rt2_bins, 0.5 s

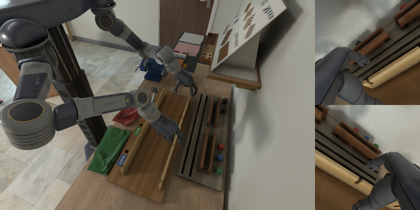R 566 -163 130, 5 0 -100, 100 0 5, 83, tips 15 1 126, 24 98 127, 6 99 126, -10 40 65, -21 40 59. L 566 131 130, 7 0 -100, -100 0 -7, 83, tips 15 2 125, 23 -96 127, 6 -96 125, -10 -40 66, -22 -39 59. Base. Camera 642 -518 720, -23 64 -74, 94 35 1

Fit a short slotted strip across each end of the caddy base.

0 145 135 127 128 128 128 71 128 132 127 128 122 127 128 122 128 128 128 129 128 128 128 145 130 127 128 124 128 66 128 123 129 128 129 128 128 133 128 128 128 128 128 128 128 128 128 128
